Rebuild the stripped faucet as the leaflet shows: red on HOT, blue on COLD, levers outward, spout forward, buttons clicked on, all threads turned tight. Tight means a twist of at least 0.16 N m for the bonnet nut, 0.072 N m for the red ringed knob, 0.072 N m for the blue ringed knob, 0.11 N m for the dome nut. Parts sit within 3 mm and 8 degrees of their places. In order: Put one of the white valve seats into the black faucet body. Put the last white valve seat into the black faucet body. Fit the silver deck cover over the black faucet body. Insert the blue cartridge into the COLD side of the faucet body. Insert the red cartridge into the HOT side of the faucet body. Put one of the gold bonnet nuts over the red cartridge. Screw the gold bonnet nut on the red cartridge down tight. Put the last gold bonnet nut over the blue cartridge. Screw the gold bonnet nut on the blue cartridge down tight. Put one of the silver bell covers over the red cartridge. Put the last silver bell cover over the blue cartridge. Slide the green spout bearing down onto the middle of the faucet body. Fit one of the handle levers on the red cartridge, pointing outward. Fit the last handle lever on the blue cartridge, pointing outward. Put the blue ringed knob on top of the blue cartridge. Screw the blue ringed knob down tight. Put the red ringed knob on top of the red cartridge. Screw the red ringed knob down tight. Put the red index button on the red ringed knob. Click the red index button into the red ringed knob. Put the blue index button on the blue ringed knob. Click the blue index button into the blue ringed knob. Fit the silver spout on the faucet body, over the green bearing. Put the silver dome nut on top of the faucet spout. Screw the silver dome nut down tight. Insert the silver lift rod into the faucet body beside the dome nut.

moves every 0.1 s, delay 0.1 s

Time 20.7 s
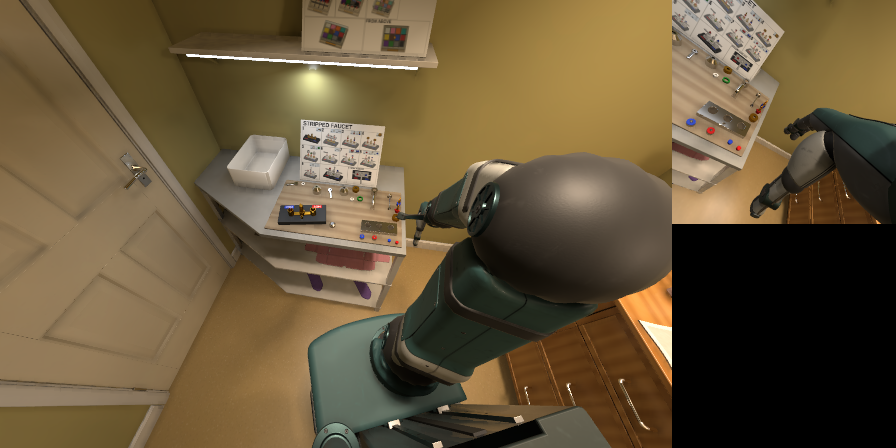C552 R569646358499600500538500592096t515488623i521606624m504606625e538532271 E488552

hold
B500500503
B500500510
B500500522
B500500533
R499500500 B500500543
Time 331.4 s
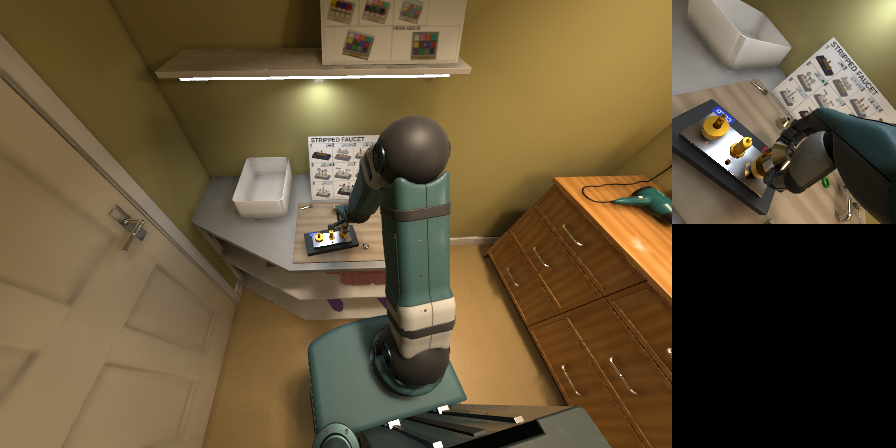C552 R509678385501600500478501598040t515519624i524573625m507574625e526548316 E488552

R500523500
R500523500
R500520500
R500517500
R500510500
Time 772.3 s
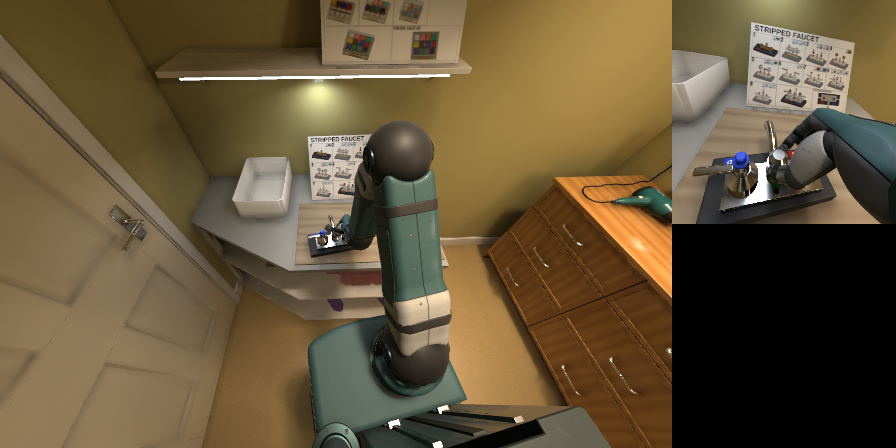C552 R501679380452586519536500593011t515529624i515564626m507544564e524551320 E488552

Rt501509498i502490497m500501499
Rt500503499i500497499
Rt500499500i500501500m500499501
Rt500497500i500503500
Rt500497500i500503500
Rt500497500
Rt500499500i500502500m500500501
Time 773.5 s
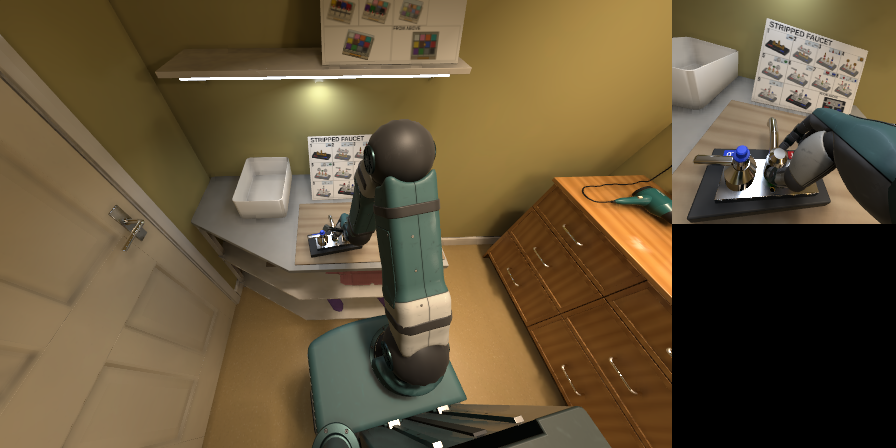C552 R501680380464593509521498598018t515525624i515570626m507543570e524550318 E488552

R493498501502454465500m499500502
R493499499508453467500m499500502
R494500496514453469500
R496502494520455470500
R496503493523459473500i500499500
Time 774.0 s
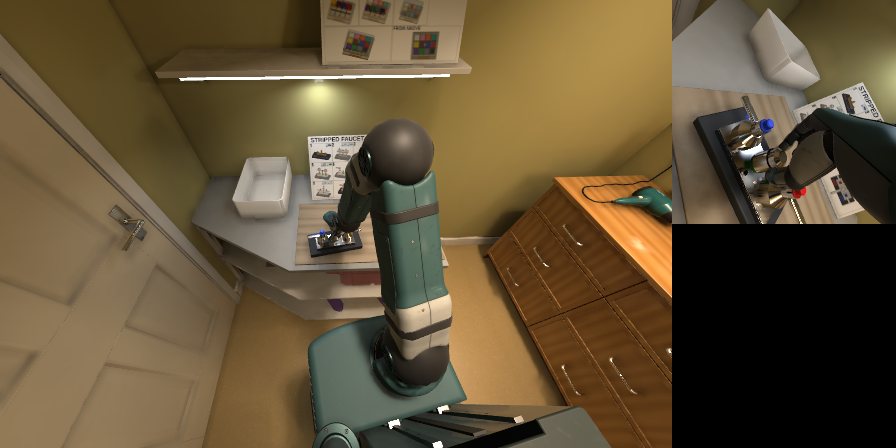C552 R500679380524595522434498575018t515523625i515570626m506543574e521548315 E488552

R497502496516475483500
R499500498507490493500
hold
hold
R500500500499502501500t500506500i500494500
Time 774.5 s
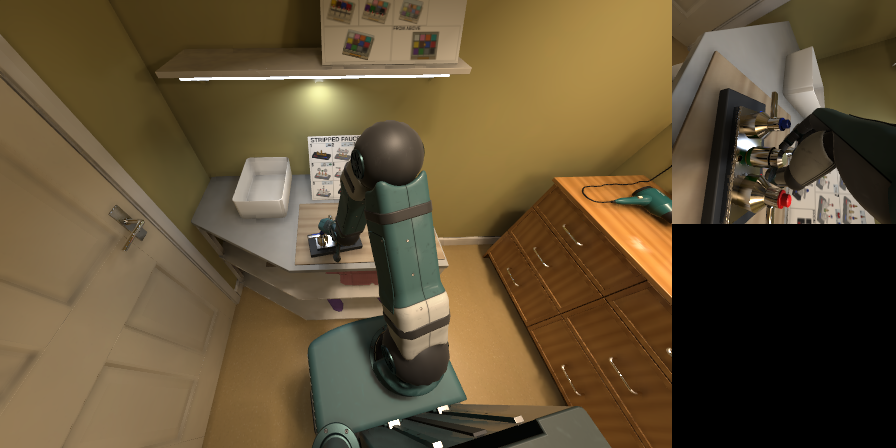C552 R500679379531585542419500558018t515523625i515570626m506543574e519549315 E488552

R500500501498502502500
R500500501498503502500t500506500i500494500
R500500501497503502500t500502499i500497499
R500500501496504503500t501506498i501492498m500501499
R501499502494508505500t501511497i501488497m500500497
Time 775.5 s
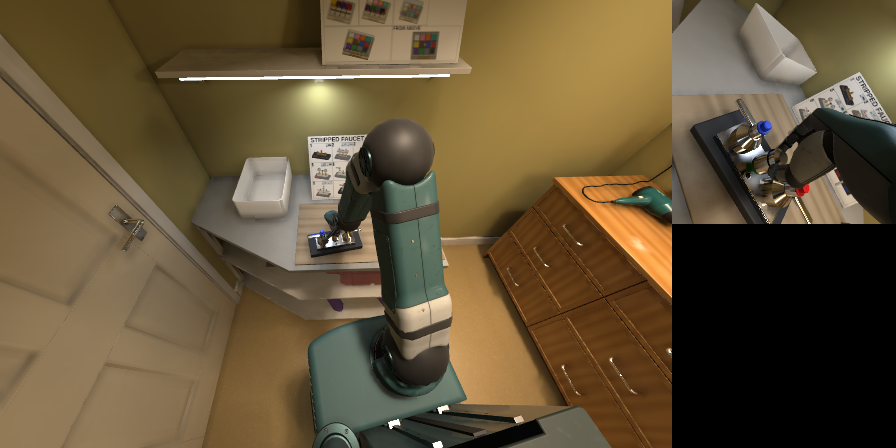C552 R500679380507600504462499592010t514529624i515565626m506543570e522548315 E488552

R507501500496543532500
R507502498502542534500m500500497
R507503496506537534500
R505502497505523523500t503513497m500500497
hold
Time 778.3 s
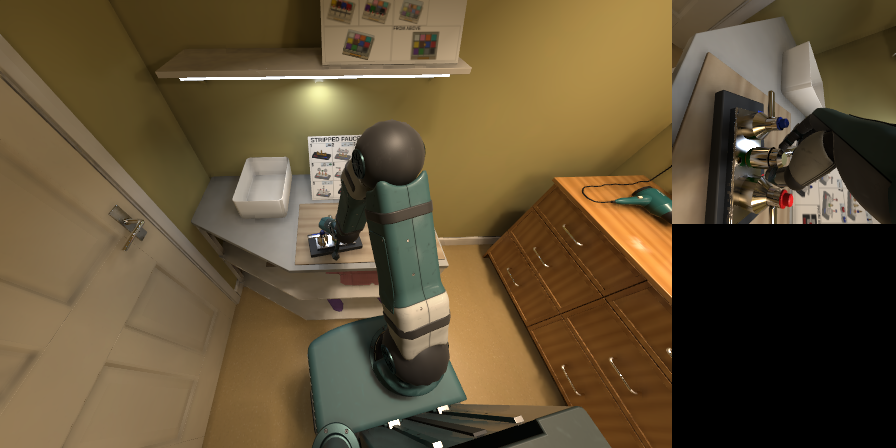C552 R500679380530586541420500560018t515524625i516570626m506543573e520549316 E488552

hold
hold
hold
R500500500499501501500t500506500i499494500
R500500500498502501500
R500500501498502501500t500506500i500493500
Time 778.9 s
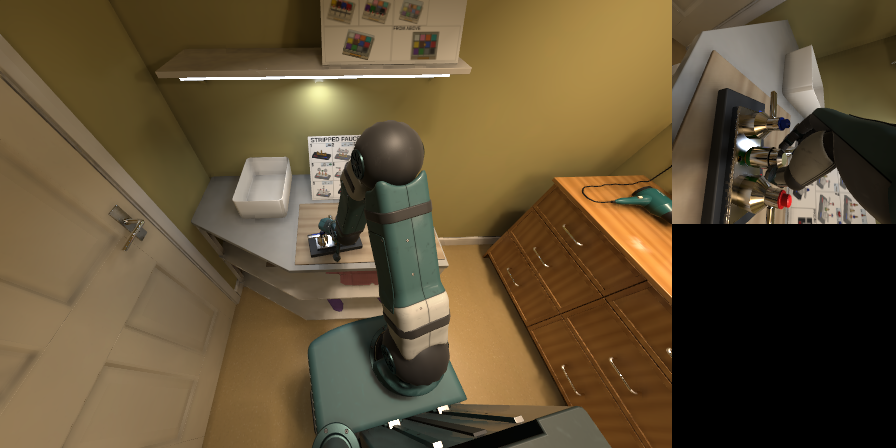C552 R500679380530586541420500560014t515526625i515568626m506543573e519549316 E488552

R500500501498503502500t500502499i500497499
R500499501497504503500t500506498i501493498
R501499502494508505500t501512497i502488497m500500497
R502499504487520514500t501515496i502486496
R503498505482533522500t502514496m500500497
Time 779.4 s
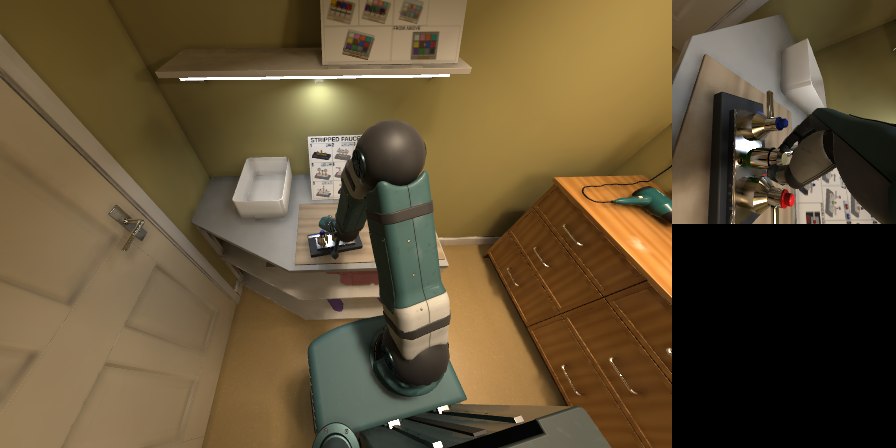C552 R500679380529590533424500565012t515528624i515565626m506543573e520549315 E488552

R505498505482541527500t502514496i502486496m500500497
R506499503486543529500m500500497
R506500501491544531500i502487496m500500497
R507501500496544532500t503513497i502488497m500500497
R507502498502541534500t504514497i502487496m500500497
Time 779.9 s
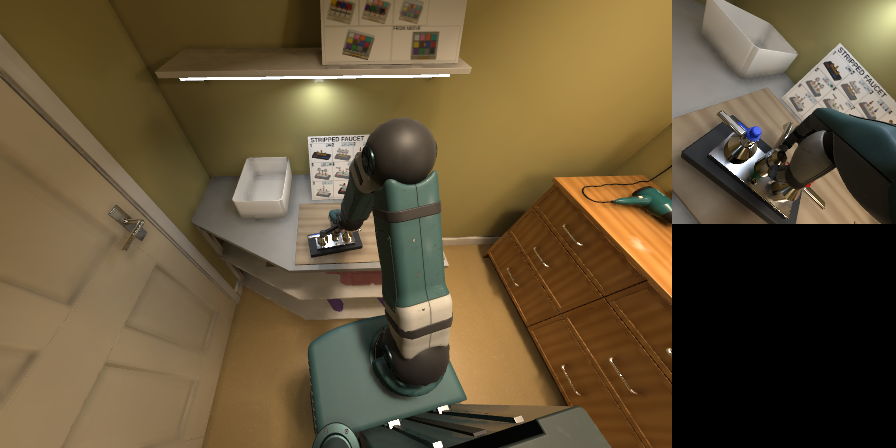C552 R501679380485599500494499600011t514528624i515564626m506543568e524548316 E488552

R506502497506536534500m500500497
R504502498505523522500
R502501499502509509500t503514496m500501498
R501500500
Rt503512497i501489497m500501499
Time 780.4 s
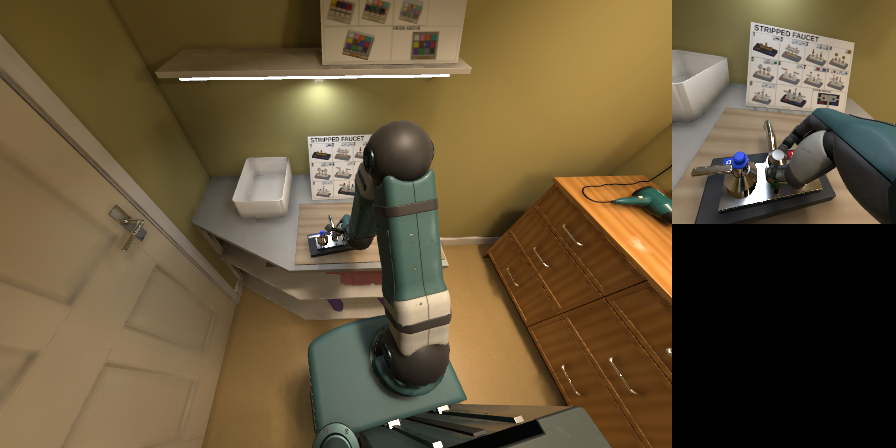C552 R501679380452585519536500593011t515528625i516564625m506544564e524551320 E488552

Rt502508498i500493498m500501499
Rt502507499i500495499m500501500
Rt501504499i501497499m500500501
Rt500501500i501500500m500499500
Rt500498500i501502500
Rt500496500i500504500
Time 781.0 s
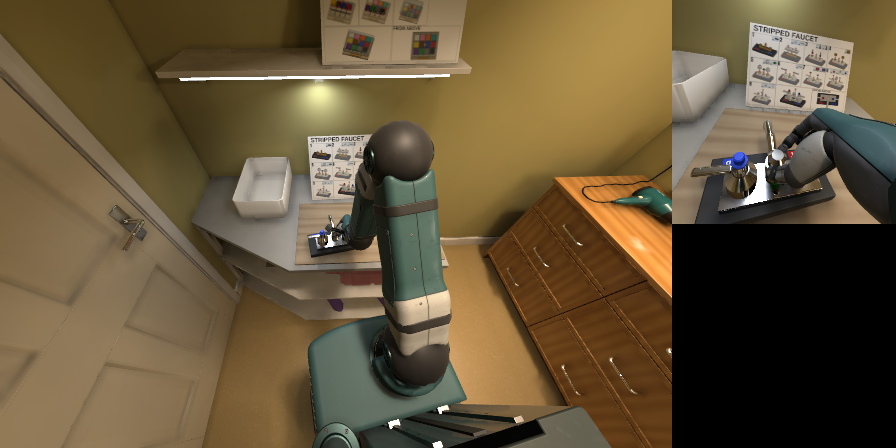C552 R502679380452586519536499593014t515526625i516565626m506544563e524551320 E488552

Ri500504500
Rm500500501
Rm500499506
Rt500501500i499501500m500499508
R498500501498491491500m500499507
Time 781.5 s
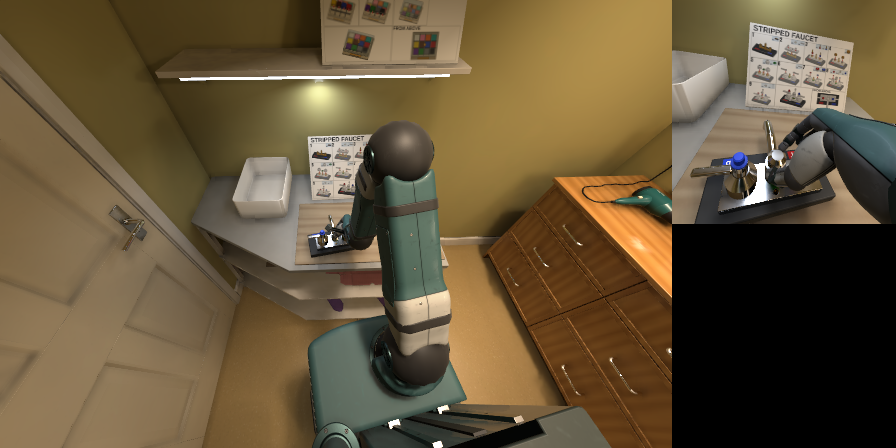C552 R502679380452586519536499593018t515523625i516569626m506543566e524551320 E488552

R495499503494475475500m500500505
R494497503495462465500
R494496502499456464500
R494498500505454466500m500501502
R493500498511452468500
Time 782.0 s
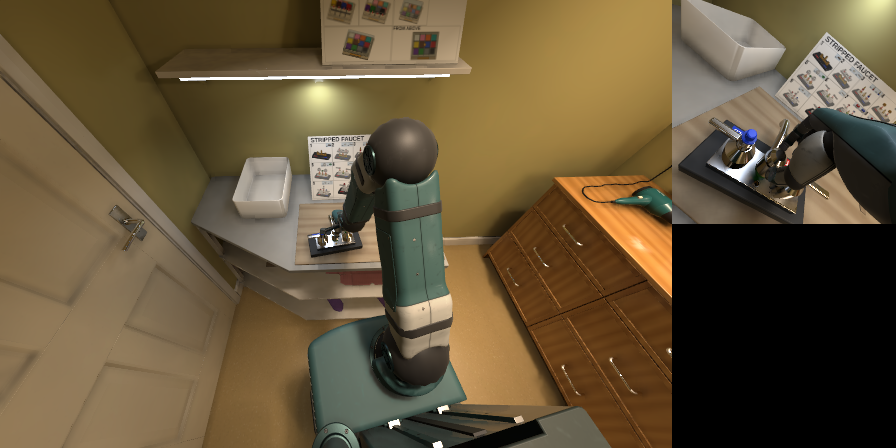C552 R501679381495600500480499598018t515524625i515570626m507543573e524548316 E488552

R494501496517454469500
R496502494523455470500
R497502494521467477500
R498501496511484489500
R499501499503496497500
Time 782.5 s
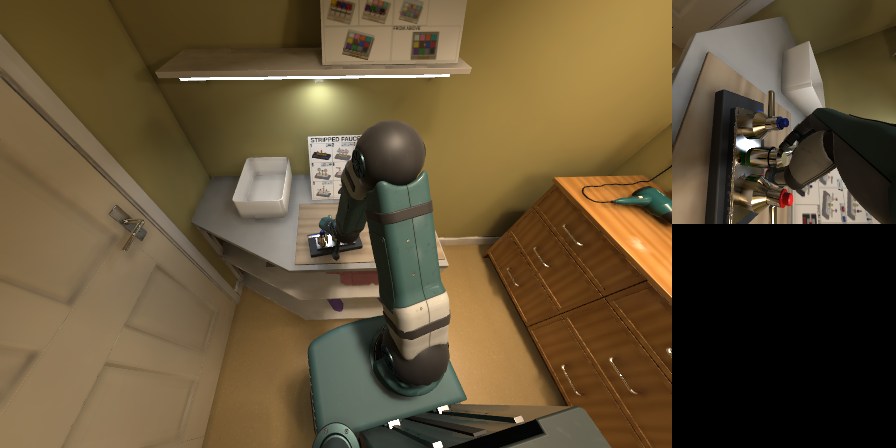C552 R500679380530586541419500559018t515524625i515570626m507544574e519549316 E488552

hold
R500500500
Rt500507500i500494500
R500500500499502501500
R500500501498502502500t500506500i500493500
R500500501497503502500t500503499i500497499
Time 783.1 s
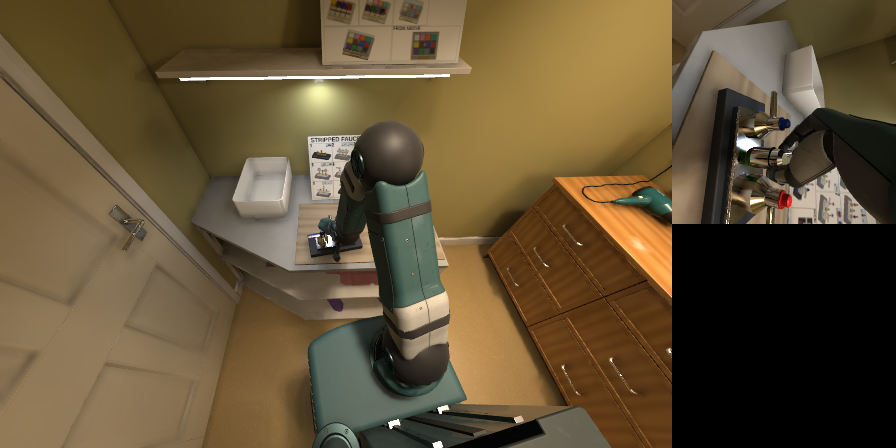C552 R500679380530586541420500560013t515527625i515566626m507544574e519549316 E488552

R500500501497503502500t501508498i501493498m500500499
R501499501496505503500t502513496i502489496m500500497
R502499503491513509500t502515495i502486496
R502498504484527518500m500500497
R503498505481538525500t502514496m500500497
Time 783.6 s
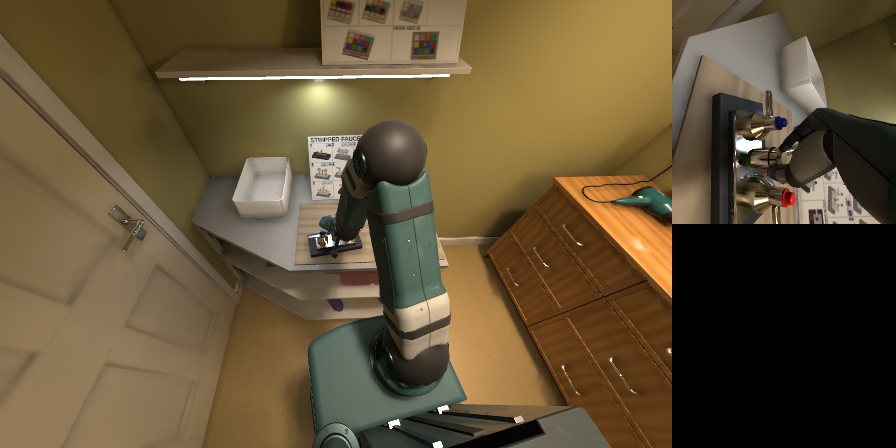C552 R500679380526593526431499572011t515529624i515565625m507544572e521548315 E488552

R505498504484543528500m500500497
R506499502489544530500m500500497
R506500501494544531500
R506501499499542533500m500500497
R507502498504540536500
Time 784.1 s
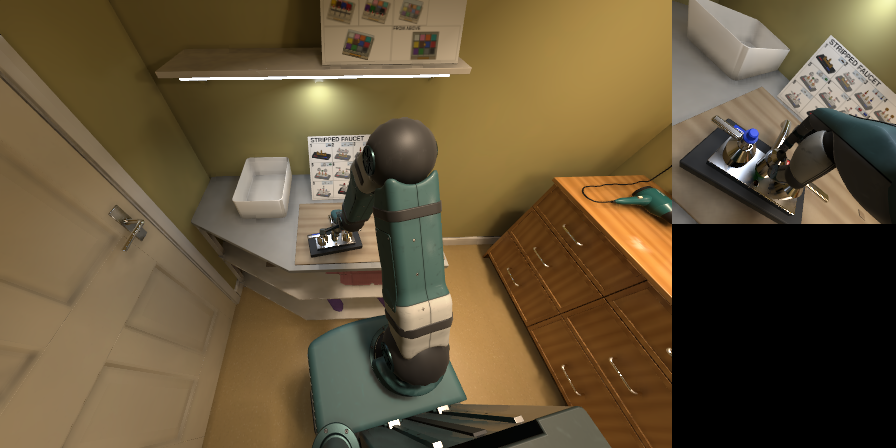C552 R501679380479598501501499600011t514528624i515564625m507544567e524549317 E488552

R506502497506531529500i502488496m500500497
R504501499503515515500
R501500500501504504500t503512497i502490497m500501498
R501500500t503511498i501492498m500501498
Rt503513497i501490498
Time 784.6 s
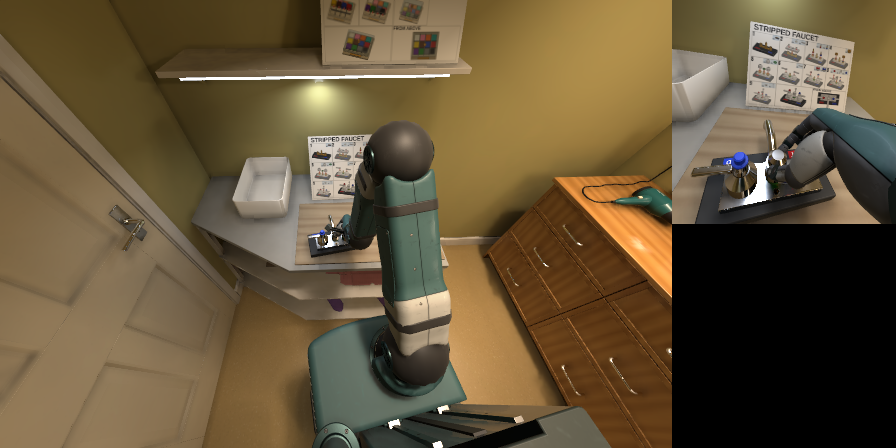C552 R501679380452586519536500593011t514528624i515564625m507544564e524551320 E488552

Rt502509498i500494499
Rt501505499i501497499
Rt499500500i501500500m500500501
Rt500498500i501502500
Rt500496500i500504500
hold
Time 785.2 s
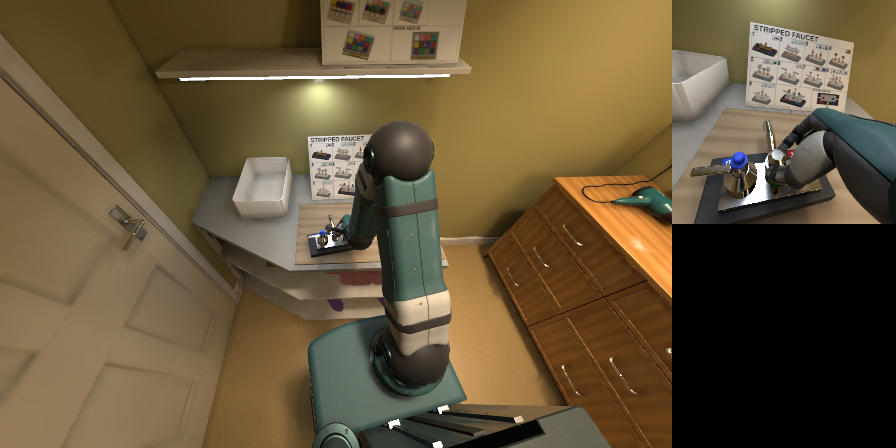C552 R502679380452586519536500593015t515526625i516566626m507545563e524551320 E488552

hold
hold
hold
R498499501498491491500
R495498503495475476500
R494497503495462466500m500499502
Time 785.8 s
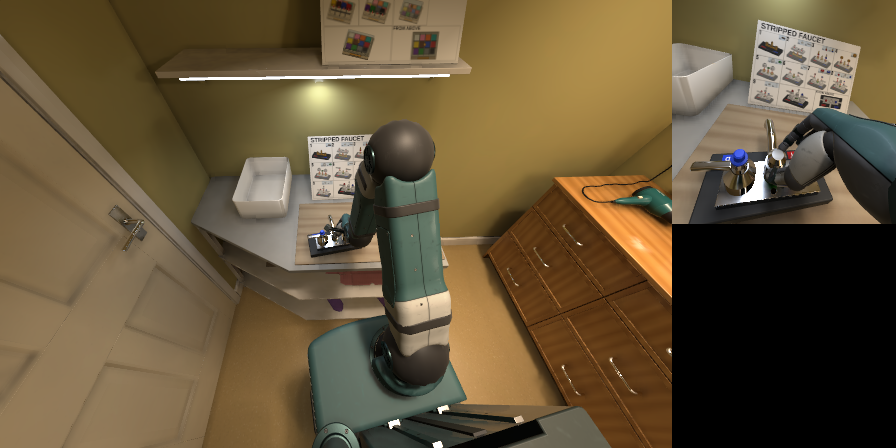C552 R501680380464593509521498598019t515523625i516569625m507545563e524550318 E488552

R493497502499456464500m500499505
R494499500505453465500t500501500m500498507
R494500498511452467500m499499507
R494501496517454469500i499501500m499500505
R495502494523456471500
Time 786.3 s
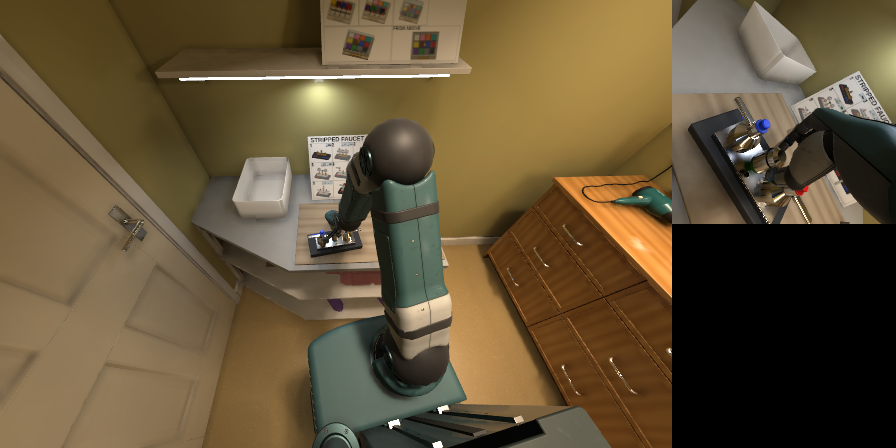C552 R501679380516598512448499585017t515524625i516569625m506543571e522548315 E488552

R497502494521466477500m500500502
R498501496511483488500m500500502
hold
hold
R500500500499502501500t500506500i500494500
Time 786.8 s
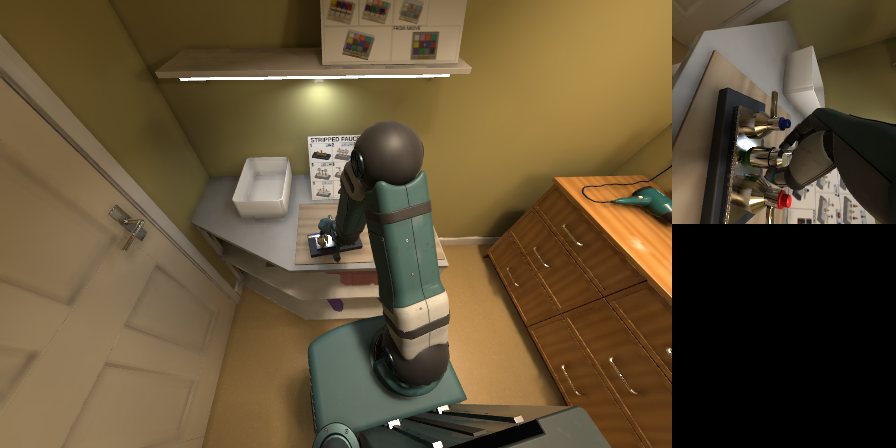C552 R500679380531585542419500558018t515524625i515570625m506543574e519549316 E488552

R500500501498502502500
R501500501498503502500t500506500i500494500
R501499501498503502500t500502499i500498499
R500499501497504503500t501507498i501493498m500500499
R500499502494508505500t501511497i502488497m500500497
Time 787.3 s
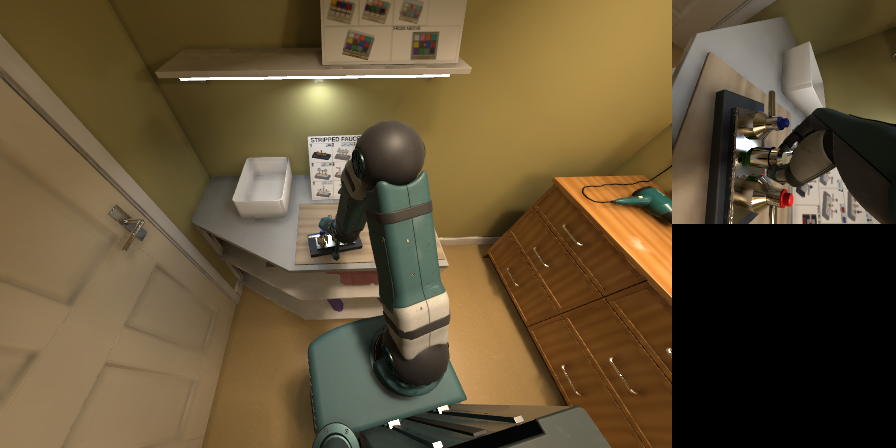C552 R500679380530588538422500562012t515528625i515566626m506543574e520549316 E488552

R502499504487520513500t501514496i502486496
R503498505482533522500t502514496i502488496m500500497
R504498504482541527500i502488496m500500497
R505499503486544529500t503514496m500500497
R506499501491544530500m500500497
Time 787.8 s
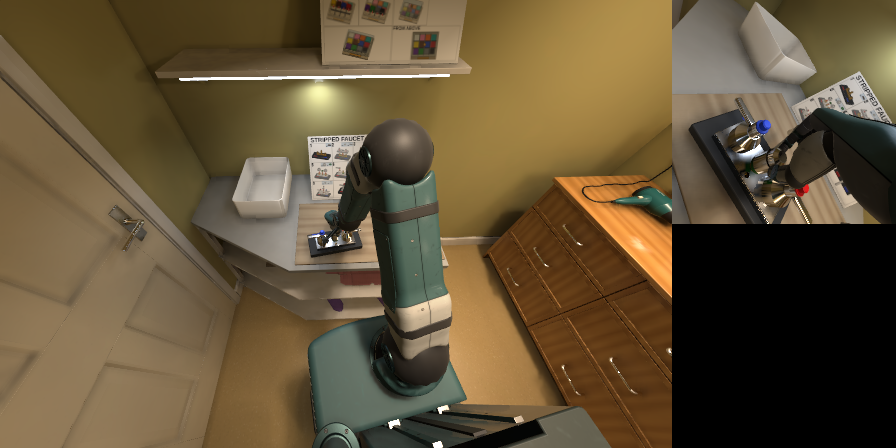C552 R500679380507600504462499593011t514528624i516564625m506543570e522548315 E488552

R507500500496543532500
R507502498502542534500m500500497
R507502497506537534500t504512497i501490497m500500497
R505502498505523523500t504511498i501491498m500500497
Rt503507499i500495499m500501498
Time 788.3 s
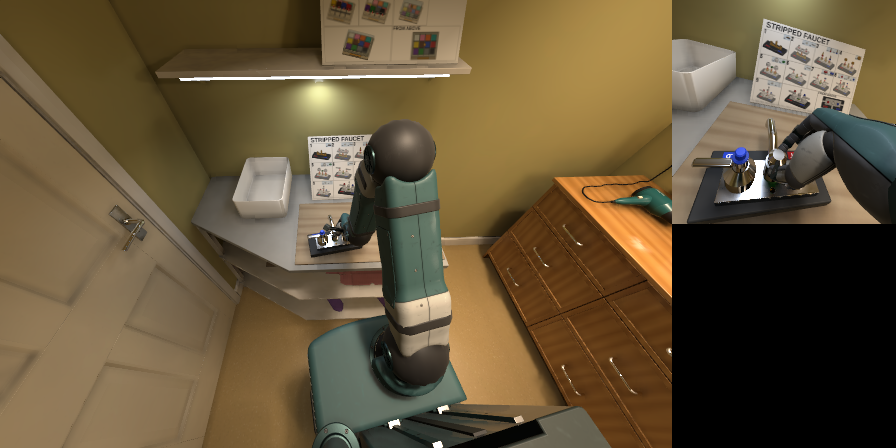C552 R501679380454587517533499594011t515528624i516564625m506543565e524550319 E488552

Rt502508498
R500500500500500500500t502510498i500494499
Rt502508498i500495499
Rt502509498i501494499
Rt502508499i501495499m500500501
hold
Rt501506499i500496499
Rt501502499i500499499
Rt500499500i500501500m500500499
Rt500497500i500503500
Rt500496500i500504500
hold
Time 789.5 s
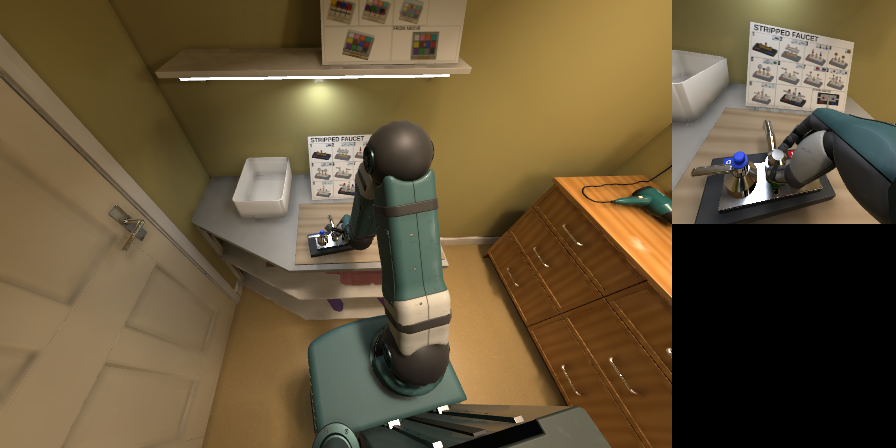C552 R501679380452586519536500593015t515526625i515566625m506544564e524551320 E488552

Rm500500503
Rt500500499m500500506
R500500501499497497500m500499507
R497499502497484483500m500500502
R495498504495468470500m500500503
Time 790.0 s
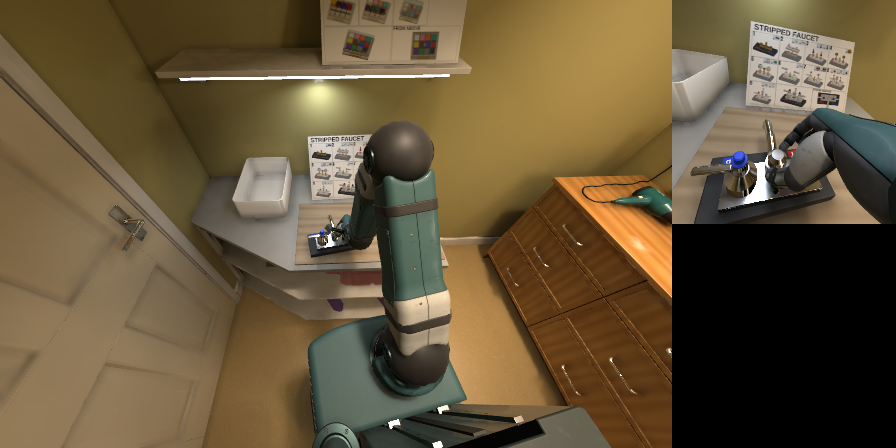C552 R501680380455588516532499595018t515524624i515570625m506543570e524550319 E488552

R493497503497458464500
R493497501501454464500
R494499498508453466500m500500502
R494500496514453469500m500500502
R495501495520455470500m500500502
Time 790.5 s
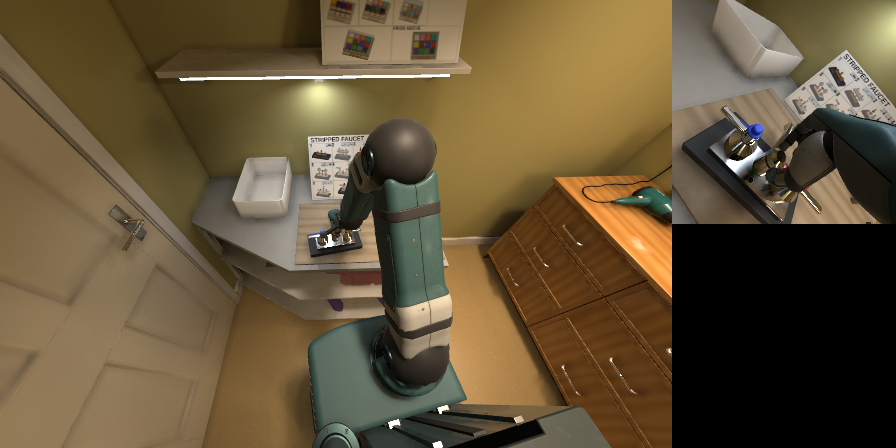C552 R501679380511599508455498589018t515524624i515570625m506543572e522548315 E488552

R496502494523460473500
R498502495517475483500
R499501498507490493500
hold
hold
